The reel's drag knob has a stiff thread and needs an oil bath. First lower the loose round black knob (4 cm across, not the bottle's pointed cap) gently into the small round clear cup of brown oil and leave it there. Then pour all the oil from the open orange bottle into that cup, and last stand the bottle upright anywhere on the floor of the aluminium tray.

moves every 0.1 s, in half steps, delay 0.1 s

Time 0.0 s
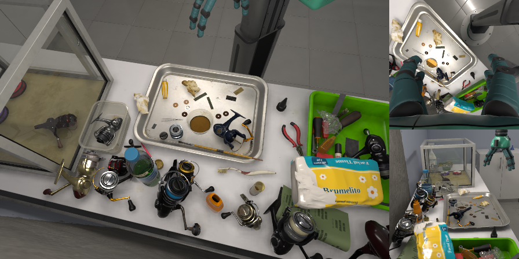C564 R514600384501600498584500554126t518426647i518574647m482574647r482426647e546471402

hold
R500504500
R500518500e500518500
R500534500e501536502
R500550500e500548500
R500558500e492552495
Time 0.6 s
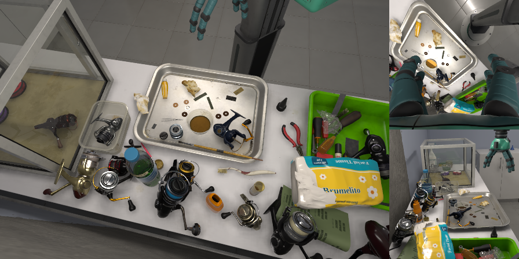C564 R514604384501600499584500554126t518426647i518574647m482574647r482426647e546474401

R500558500e491552496
R500552500e496548498
R500544500e503544501
R501542502e503544501
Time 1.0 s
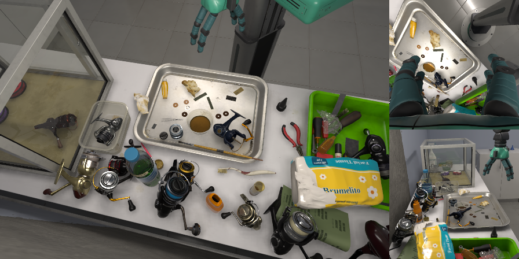C564 R514615384501600499584500554126t518426647i518574647m482574647r482426647e545484401

R500540500e504544502
R500532500e510538505
hold
hold
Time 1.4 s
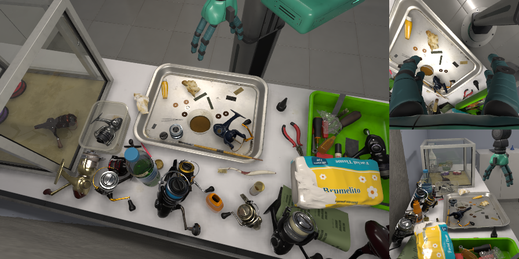C564 R515622384501600499584500554126t518426647i518574647m482574647r482426647e545493401

hold
hold
hold
R498502497500498500500t500501500i500499500m500499500r500501500
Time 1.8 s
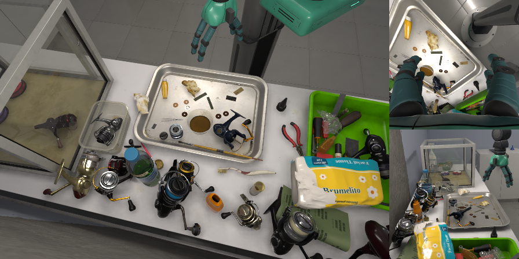C564 R514623384501600499584500554126t518426647i518574647m482574647r482426647e546493402

R483506480499490503500t500512500i500488500m500488500r500512500
R465512458499478505500
R445520433501462509500t500511499i500489499m500489499r500511499
R432526415500450512500t500507499i500490499m500490499r500510499
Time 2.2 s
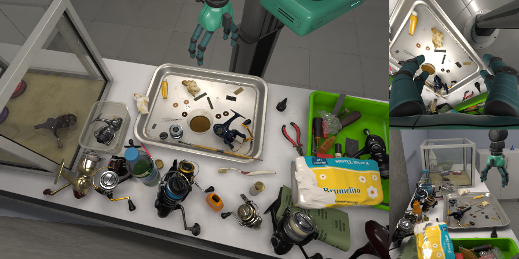C564 R510624379499600498578502562110t518437647i518563647m482563647r482437647e544495399

R425528408500442516500t500506500i500489500m500489500r500511500
R425528408502436518500t500505500i500488500m500488500r500512500
R425528408503432520500t500506500i500488500m500488500r500512500
R424530406503432520500t500507500i500488500m500488500r500512500
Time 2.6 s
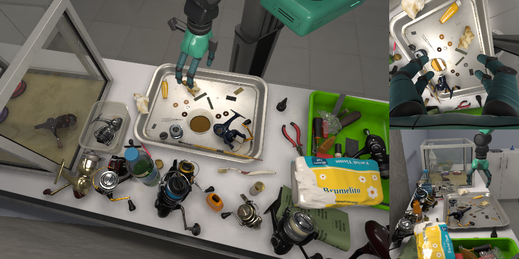C564 R494630359488599497542508591087t518445646i518549647m482549647r482451647e536506386

R424528406503434520500t500508500i500488500m500488500r500512500
R425528408505436520500t500508500i500488500m500488500r500512500
R425528408505438523500t500509500i500488500m500488500r500512500
R423530409505442523500t500509500i500488500m500488500r500512500
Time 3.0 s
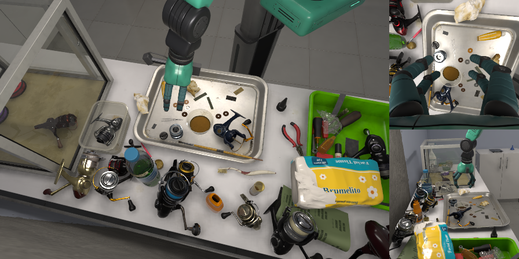C564 R479636341478597493498507600064t518455646i518535647m482535647r482465647e530517376

R428538413504450521500t500510500i500488500m500488500r500512500
R437548424504458518500t500512500i500488500m500488500r500512500
R459556452505472511500t500512500i500495500m500495500r500505500
R480556479503482505500t500512500i500495500m500495500r500505500
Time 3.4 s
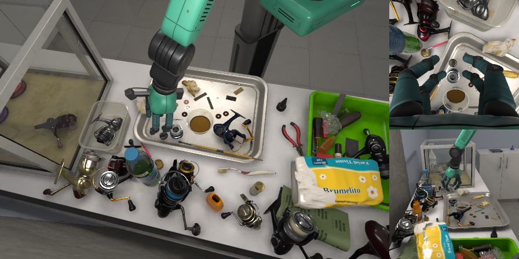C564 R467643327470595489471502596041t518467647i518523647m482523647r482477647e526527369

R495542496503492501500t500512500i500497500m500497500r500503500
R500524500t500503499i500492498m500492498r500508498
Rt500512495i500477491m500477491r500523491
Rt500504499i500495498m500495498r500505498
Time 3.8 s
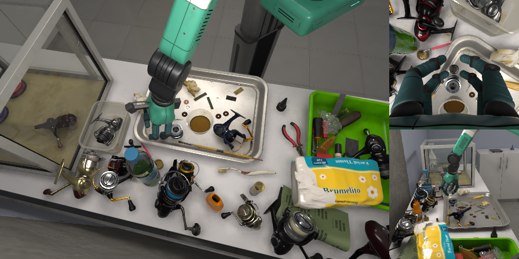C564 R466650325470595489466500594019t518479645i518514645m482514645r482486645e523535366

Rt500512497i500488495m500488495r500512495
Rt500496503i500509504m500509504r500491504
Rt500497502i500511504m500510504r500490504
hold
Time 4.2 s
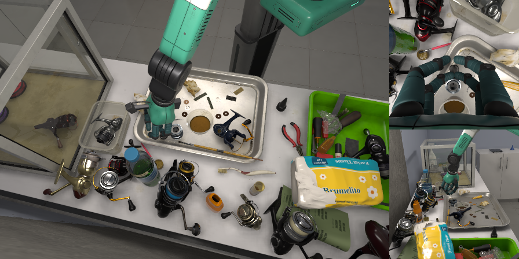C564 R466650325470595489466500594009t518485645i518509643m482509643r482491643e523535366

Rm500507502r500493502
hold
hold
R500510500500490500500
R501522497500482500500
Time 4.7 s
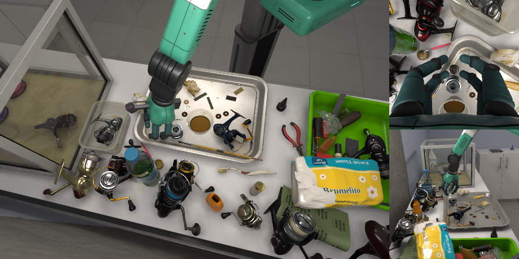C564 R466650325470595489466500594022t518481646i518519646m482519646r482481647e523535366

R503530498500476500500
R502530496500474500500
R503528498500482500500
R501524497500492500500
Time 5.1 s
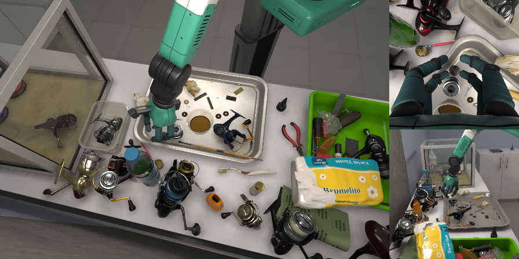C564 R466655325472595485453500588022t518481646i518519646m482519647r482481647e521538366

R500520500
R500516500
hold
R500504500
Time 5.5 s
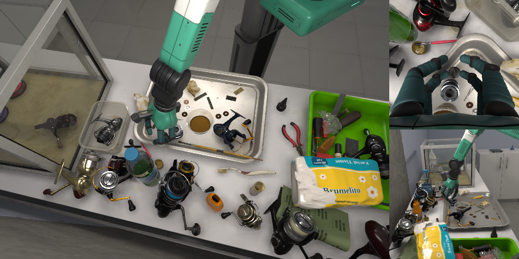C564 R466659324472595484450500586022t518481646i518519646m482519647r482481647e520541365

hold
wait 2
Rt500504500i500496500m500495500r500505500
hold
Rt500504500i500495500m500495500r500505500
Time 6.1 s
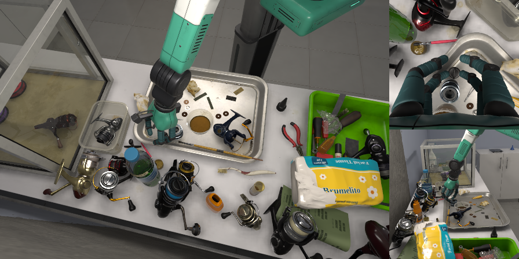C564 R466660324472595484450500586019t518483646i518518646m482517647r482483647e519541365

Rt500504500i500495500m500495500r500505500
Rt500504500i500495500m500499500r500501500
Rt500504500i500495500
R500500500t500504500i500495500m500500499r500500499
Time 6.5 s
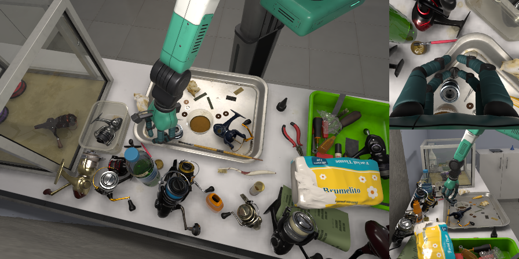C564 R466660324472595484450500586008t518488646i518512646m482515647r482485647e519541365

Rt500504500i500495500
Rt500504500i500495500
Rt500504500i500495500
Rt500500499i500499500m500498500r500502500
Rt500505497i500491495m500490496r500511496
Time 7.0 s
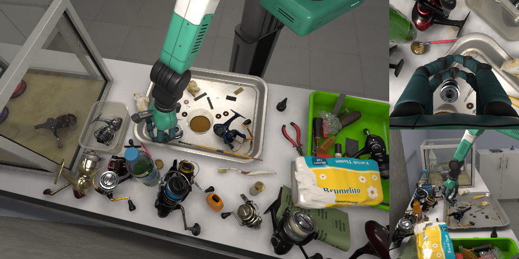C564 R466660324472595484450500586000t518493647i518507647m482515647r482485647e519541365

Rt500507496i500488493m500487495r500513495
Rt500515493i500479488m500477489r500523489
Rt500509496i500487493m500484493r500516493
Rt500501500i500498499m500494498r500506498
Rt500499500i500499499m500495498r500505498
R500498500
R500486500
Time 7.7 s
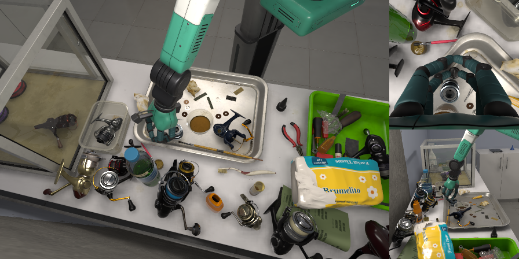C564 R466660324472595484450500586000t518493646i518506646m482515647r482485647e519541365

R500472500
R500446500500498500500
R504430502500494500500t500502499
R515434505500484500500
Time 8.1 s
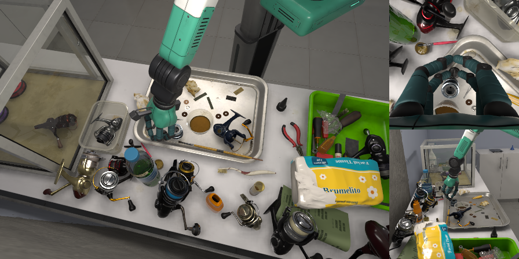C564 R466653324472595483449500586000t518492646i518506645m482515647r482485647e522534367

R527454509502472499500i500497499
R533478512503462498500
R534492514504458500500t500502500
R536500513503458498500
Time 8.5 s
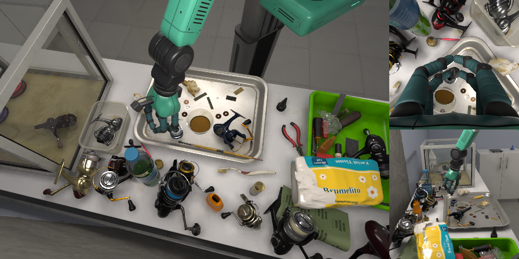C564 R471645326475595480436499577000t518492646i518506646m482515647r482485647e524528370

R536500513503458498500
R536500513503458498500t500502499
R536500513503458498500
R538500512503458498500
